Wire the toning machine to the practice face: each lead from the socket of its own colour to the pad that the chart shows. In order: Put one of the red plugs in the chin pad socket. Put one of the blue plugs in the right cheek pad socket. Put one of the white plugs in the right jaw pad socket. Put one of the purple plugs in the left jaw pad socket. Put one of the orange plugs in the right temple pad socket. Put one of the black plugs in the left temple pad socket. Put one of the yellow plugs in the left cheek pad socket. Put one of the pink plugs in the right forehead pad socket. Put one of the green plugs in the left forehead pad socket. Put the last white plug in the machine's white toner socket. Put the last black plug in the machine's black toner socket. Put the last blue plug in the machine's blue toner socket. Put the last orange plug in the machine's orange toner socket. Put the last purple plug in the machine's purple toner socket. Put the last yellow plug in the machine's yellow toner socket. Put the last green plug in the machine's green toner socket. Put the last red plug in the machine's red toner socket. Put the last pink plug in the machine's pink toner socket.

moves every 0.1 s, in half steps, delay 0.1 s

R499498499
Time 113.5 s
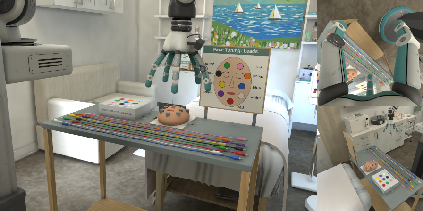C515 R517541453500600500412500547158t500410647i585472647m553573647r447573647l415472647e444409437

B503499501
B512497504
B524494508
B535492511
B542490513
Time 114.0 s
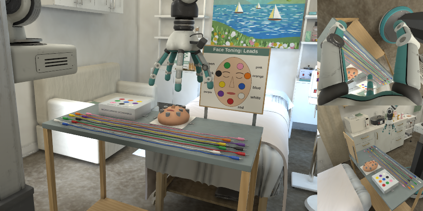C515 R522541462500600500411500545158t500410647i585472647m553573647r447573647l415472647e450409445

B545489514
B544489514
B540491513
B534492512
B524494508
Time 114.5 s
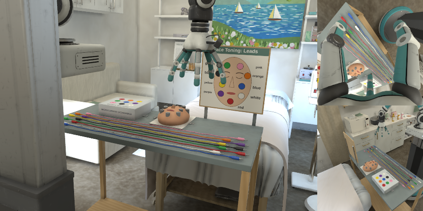C515 R535542487500600500409500541158t500410647i585472647m553573647r447573647l415472647e464409465

B512497504
hold
hold
hold
hold
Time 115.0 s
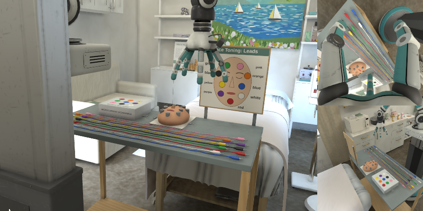C515 R536541489500600500408500540158t500410647i585472647m553573647r447573647l415472647e465409468

hold
hold
hold
hold
hold
Ri505498498l495498498
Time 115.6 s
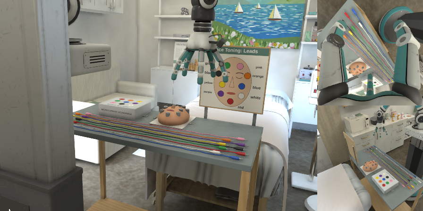C515 R536541489500600500408500540158t500410647i585472647m553573647r447573647l415472647e465409468

Ri514496493l486496493
Ri518494490l482494490
Ri520494486l480494486
Ri515495488l485495488
hold
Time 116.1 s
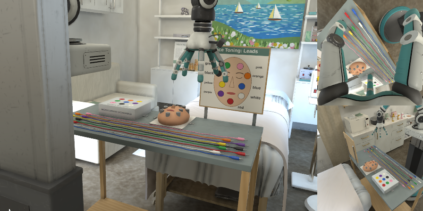C515 R536541489500600500408500540158t500410647i608465633m553573647r447573647l392465633e465409468

hold
hold
R501502499500516500500t500502500m499498500r501498500
R506508500500534500500t500505500m497496500r503496500
R513516498500560500500t500508500m495493500r505493500
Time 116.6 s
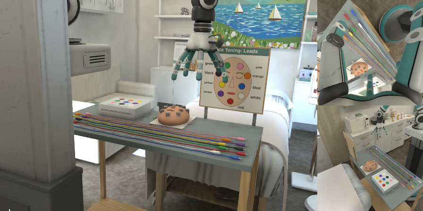C515 R537543490500600500417500556156t500414647i612463629m550569647r450569647l388463629e467409468

R517520497500582500500t500510500m494492500r506492500
R520524497500594500500t500510500m494492500r506492500
R521524498500600500500t500508500m494492500r506492500
R520526500500602500500t500506500m494492500r506492500
R520524500500600500500t500505500m494491500r506491500
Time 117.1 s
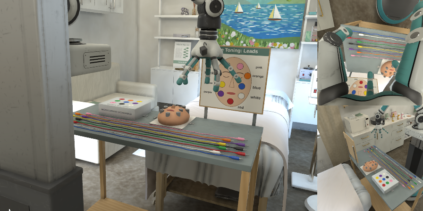C515 R543550489499600500493500600125t500428647i612463629m541556647r459556647l388463629e474414470

R518524498499600499500t500506500m494491500r506491500
R518524498499600499500t500507500m494491500r506491500
R518526498501600499500t500508500m493491500r507491500
R521524498501600499500t500508500m493491500r507491500
R520524497500600500500t500508500m493491500r507491500
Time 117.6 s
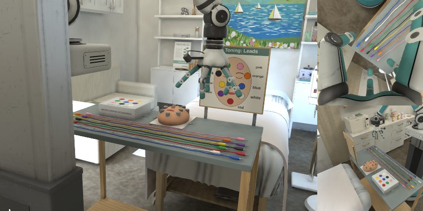C515 R548556489500600500570500571098t500438647i612463629m532544647r468544647l388463629e481419471

R520524497500600500500t500508500m493491500r507491500
R518524498500600500500t500508500m493491500r507491500
R518526498500600500500t500509500m493490500r507490500
R520528497500600500500t500510500m493490500r507490500
R523532497499600499500t500511500m493490500r507490500
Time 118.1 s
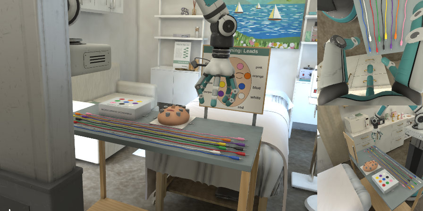C515 R555565489499600500597501475063t500453647i612463629m521529647r479529647l388463629e489425472

R524540498499600499500t500511499m493490499r507491499
R525546500501600499500t500511499m493491499r507491499
R530552498501602499500t500511500m493491500r507491500
R531560497500602500500t500511500m497496500r503496500
R534572497499600499500t500511500m497496500r503496500
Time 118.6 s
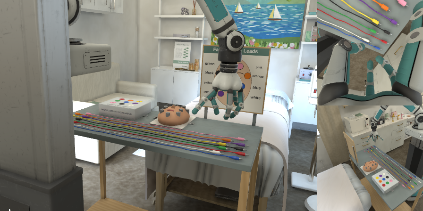C515 R563580488499600500536500407032t500471647i612463629m512517647r487518647l388463629e499437473

R535578498500598497500t500511500
R535578498501594499500t500503498m497496498r503496498
R532574498500586500500t500511494i497501503m493490494r507489494l503501503
R523554497499562499500t500502500i501500500m501500500r499500500l499500500
R513532498500538497500t500502500i500500501m499498499r501499499l500500501
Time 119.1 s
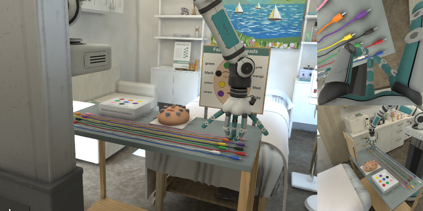C515 R572598488499600500464499407015t500482644i612464630m509512644r491512644l388464630e509456474

R504512499500518497500t500508496i495501504m496494496r504494496l505501504
Rt500515491i494502505m491489492r509489492l506502505
R499496501501500499500t500511494i493502506m494492495r506492495l507502506
Rt500489507i507498494m505509505r495509505l493498494
R499498499t500488508i510497491l490497491
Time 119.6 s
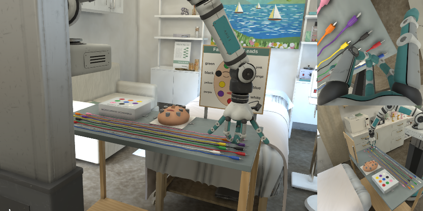C515 R573600488500600500459500409010t500486643i607465634m508509643r492509644l393465634e510457474

Rt500491506i508498493l492498493
hold
R496496499i503499497l497499497
R494494497i502499498l498499498
hold
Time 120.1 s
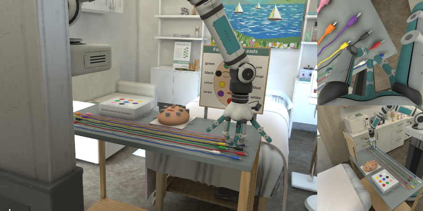C515 R572599488500600500459500409022t500481647i612464630m511515646r489515646l388464630e510457474

hold
hold
R511510494
R524522490
R522534488
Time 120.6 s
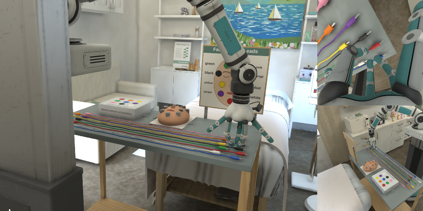C515 R576603486500600500459500409022t500481647i613463629m511515646r489515646l387463629e511461474

R515540490
R506534494
R499520499
R497506500
hold
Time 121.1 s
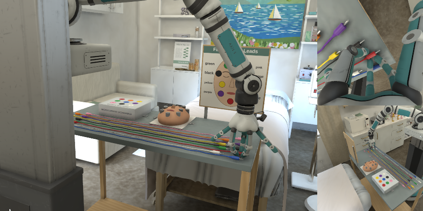C515 R578609486500600500459500409021t500482646i613463629m511515646r489515646l387463629e514468473

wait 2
Rt500501501m500500501r501499501
Rt500504500m498497500r503497500
Rt500505500r503496500
Rt500505500m497496500r503496500
Rt500505500m497496500r503496500
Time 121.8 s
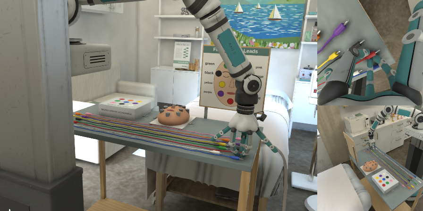C515 R578609486500600500459500409013t500487647i613463629m509512647r492512647l387463629e514468473

Rt500503500m497496500r503496500
Rt500502499m499499499r501498499
Rt500505496i498501502m498497497r503496497l502501502
Rt500507495i494502506m497496496r503496496l506502506
Ri493502506l507502506
Rt500507497i493502506m497495498r503495498l507502506
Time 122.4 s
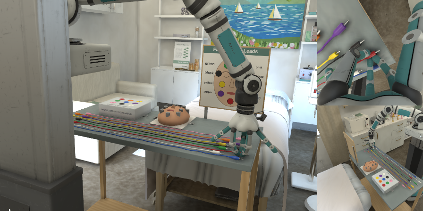C515 R578609486500600500459500409010t500488646i608465634m508511646r492511646l392465634e514468473

Ri493502505r503495498l506502505
hold
R497498500t500508496i497501502m497494497r504494497l503501502
R496480499t500509495i495502503m496493496r505493496
R493456502i495502503r505492495l502501501
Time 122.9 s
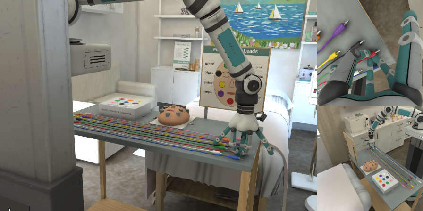C515 R578608486500600500459500409009t500488646i600468640m508511647r493511647l400467639e513467473

R478428517501502501500t500510495i495502503l503501502
R457412536504502504500i495501503l504501503
R435412554506504506500
R419420567509506508500i497501501l501500501
R412428574509506508500t500510494m496493495l498499498
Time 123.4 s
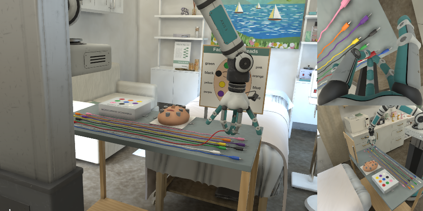C515 R563585499496600506456503410009t500488647i592470644m507511646r493510647l403468642e504446477

R410436577509506508500
R404444580509508508500i497501501r504492495
R401454583509510508500
R400464584509510505500
R398474585509510505500
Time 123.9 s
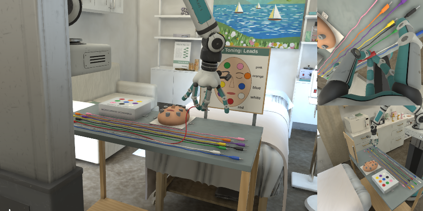C515 R539573519492599512450507414009t500489646i589471645m507511646r493510646l405469643e489430485

R397486587507512507500
R397494587506512506500
R397496587507512504500
R397498587507514504500
R397498587507514504500
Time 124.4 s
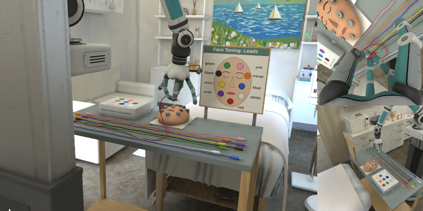C515 R512571544490598519440509421009t500489646i589471645m507511646r493510646l405469643e476424496

R397498587507512504500
R400498587507512504500
R401502585506512503500
R407516580506512503500
R418534571506510503500
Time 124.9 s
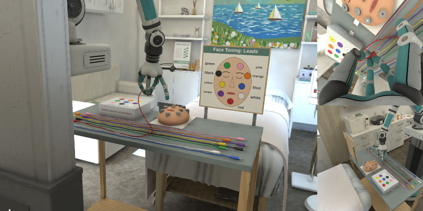C515 R484573567490596525431511429009t500489646i589471645m507511646r493510646l405469643e462425508

R444558549
R468576527
R485570513
R490552507
R494526503
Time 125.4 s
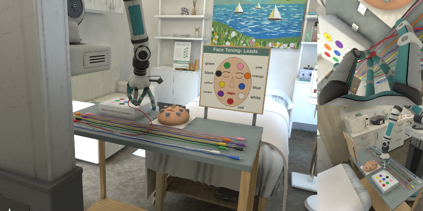C515 R474591576490596526429511431009t500489646i589471645m507511646r493510646l405469643e462437521

R500508500
hold
hold
Rm497493497r503491495l495499497
R500498497
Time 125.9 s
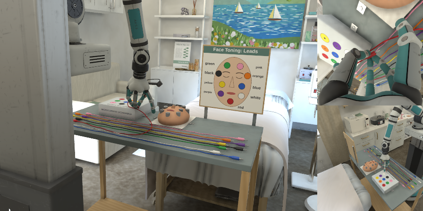C515 R475591576490596526429512431009t500489646i589471645m507511646r493510646l404468642e462438522

R499504499t500508495m498494497r503492495
R497514503t500507496m499495497r502493496
R496522504m499495498r502494497
R497520503t500506497i501500500m499496499r501495498
R500516503i502499499m500496499l499500499
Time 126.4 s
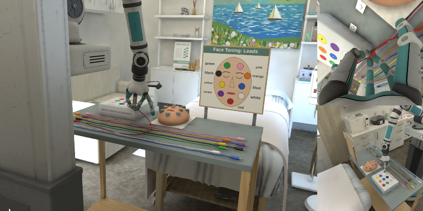C515 R474595577490596526429511431009t500488647i590471645m508511647r493510646l400468640e462441524

R499518504i503499499m497496497r502496498l498499499
R497520506t500505497i504499498l497499498
R496518504i504499498m497498498
R496512501
Rt500505498i503499499m498498499l498499499
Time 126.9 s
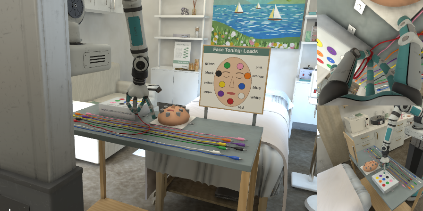C515 R474599578490596526429511431008t500488646i594470643m508509646r494510646l398467639e463445526

Ri502499499
hold
Ri501500499r501497498
R500490494t500508495m496496497r503495497
R504474487t500511494i498501501m494495496r504493496l499500500
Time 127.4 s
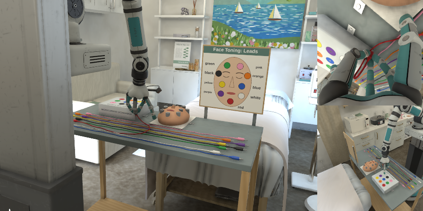C515 R474598578490596526429511431008t500488646i596469641m508509646r494510646l398467639e463444526

R507448484i496501502l501500500
R508418480i495502503l501501501
R512414481500490500500i495501502l504501502
R524438484496470499500l505502503
R539466485493446496500l503501502
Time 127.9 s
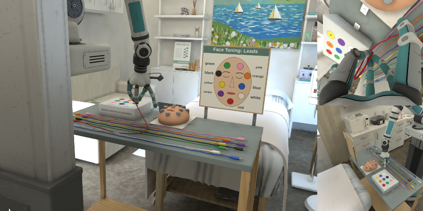C515 R477581574488596524436511424008t500489646i590471644m507509646r493511646l403468641e461431516

R555486483490422493500i499500501l504501502
R562496479490410490500
R565500476490406487500
R565498476494406486500l503501501
R563498478497406486500l503501501
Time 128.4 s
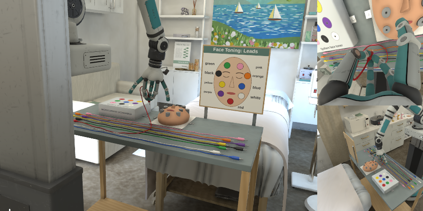C515 R493580569486599505513507401008t500489646i589471645m507509646r493511646l407470643e469435516

R562498476498408484500l504501502
R562498476501408484500
R558500478503414486500
R549500481505428489500
R532506487504450493500
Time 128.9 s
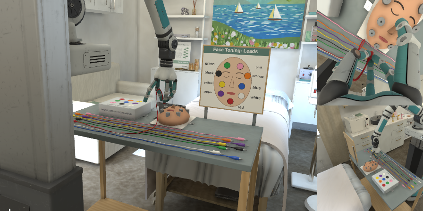C515 R511580562498600500584501445008t500489646i589471645m507509646r493511646l411471645e473437514

R517518491501474496500
R504522496
hold
R499500499501500499500
hold
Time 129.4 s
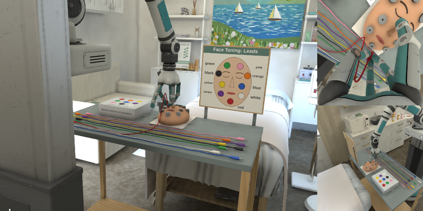C515 R512584562500600500588500452008t500489646i589471645m507509646r493511646l411471645e474439514

hold
hold
hold
hold
R496510501
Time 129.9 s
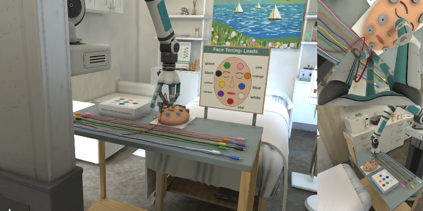C515 R512584562500600500588500452008t500489646i589471645m507509646r493511646l411471645e474439514

R492522503t500507496m496495497r504493496
R493522502m497496497r503494496
R499514501t500506497r503494497
R503506503m497497498
R506500503r503495497
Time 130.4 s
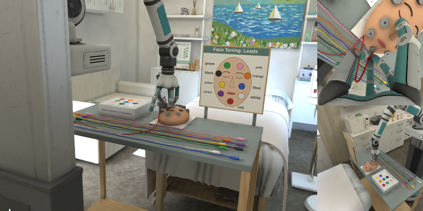C515 R511588563500600500587500452008t500489646i589471645m507509646r493511647l411471645e475442517

R509500505t500506497i501500499l499500499
R510502507i502500499l498500499
Rt500505497m498497498
Rl498500499
Ri502499499
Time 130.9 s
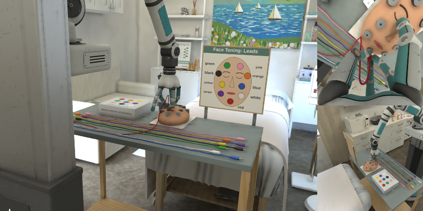C515 R512588565500600500587500452008t500489646i591470644m507509646r493511646l409471644e476443517

Rl498499499
Rt500508496i503499498m497495497r505493496l497499498
Rt500517489i505499497m491489491r510486490l495498497
R500498497t500526480i503499498m486481483r515479482l497499499
Rt500529477i499500501m485479481r516476479l501500501
Rt500528478i496501502m485480482l504501502
R500504497i495501503
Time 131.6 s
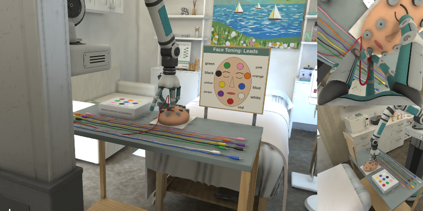C515 R512588564500600500587500452005t500491645i594469642m506508645r494511646l406469643e476443517

R500512497t500525481i496501502m486482484r515478482l504501502
R499518496t500521485i496501502m489485488r513481485l504501502
R499520496t500523483i498501501m488483486r514479483l503501501
R499524496t500526480m486481484r515477481
R497526494t500527478m485480482r516476480
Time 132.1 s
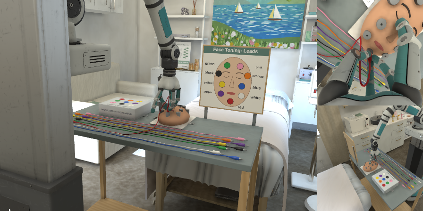C515 R512591565500600500587500452005t500491645i589471645m506508645r494511646l412471645e476445518

R498520493t500528478r515477481l499500500
hold
hold
R499508496
R499500499t500521484m488485487r512482486
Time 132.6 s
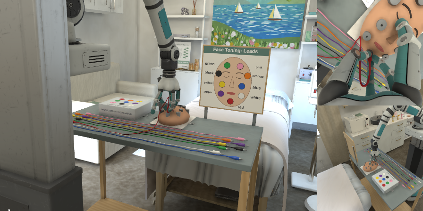C515 R512591565500600500587500452005t500491645i589471645m506508645r494511646l411471645e476445518

R499498499t500508495m496494496r504493496
Rt500499500m500499500r500499500
Rm501500500r500501500
Rt500500499m500500499
Rt500500499m500501499r500501499
Rt500498499m501502499r499502499
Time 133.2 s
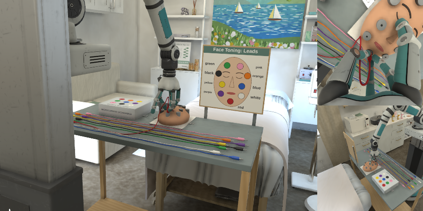C515 R512591565500600500587500452010t500488645i589471645m508509645r493513646l411471645e476445518

Rt500496499m502503499r497503499
Rt500497500m502503500
Rt500497501i506498497r498501501l494498497
Rt500498501i513496492m501502501l487496492
Rt500498501i515495491m501502502r499500501l487496492
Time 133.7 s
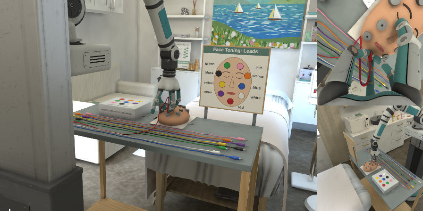C515 R512591565500600500587500452018t500484645i592470644m510512645r490515646l408470644e476445518

Rt500498501i515495490l487496491
Ri512496491m501502501l490497493
Rl492497494
Ri504499497l494498495
hold
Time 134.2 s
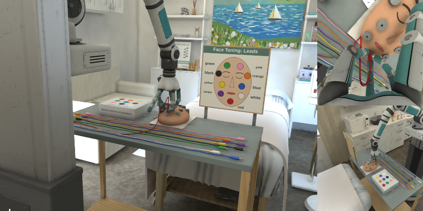C515 R512591565500600500587500452021t500482646i611464631m511515646r489515646l390464632e476445518

R501500499
hold
Rl499500499
R500498497
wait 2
R500476497
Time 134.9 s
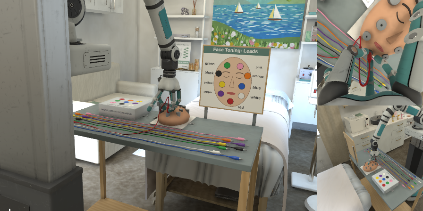C515 R513591565500600500587500452021t500482646i612464629m511515646r489515646l387464629e476445518

R501452496500502500500
R505430489500506500500
R512424473500514500500
R533444446500532500500
R552476414499552501500
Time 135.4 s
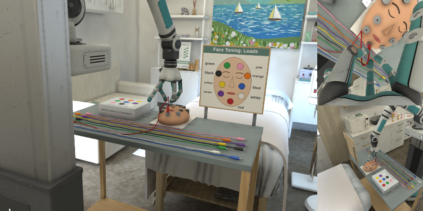C515 R515576561501600500583500444021t500482646i612464629m511515646r489515646l387464629e474434510

R564494395499564501500t500499500
R570498387500568500500
R568502383500568500500
R567506384500566500500
R567512387499562499500
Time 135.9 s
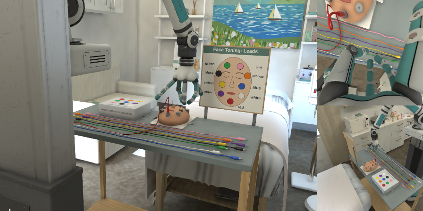C515 R533575532499600501536501407022t500481646i612464629m511515646r489515646l387464629e485431495

R566522388499558499500
R566532391499554499500
R564542393499548499500
R563548394499542499500
R560556397500536500500
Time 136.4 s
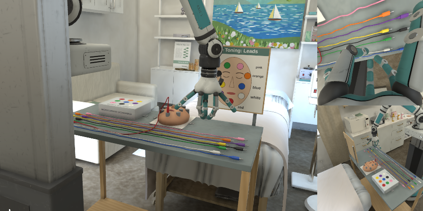C515 R551584502500600500486500401022t500481646i612464629m511515646r489515646l387464629e498439481

R558560403500532500500
R553560410499528499500
R538546431499520499500
R523528456499512499500
R511510480500506497500
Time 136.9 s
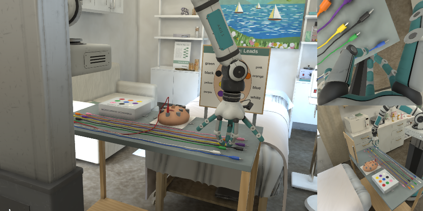C515 R565599479499600501461500408022t500481646i612464629m511515646r489515646l387464629e509452470

R500502494
R497498500499500499500
hold
hold
hold
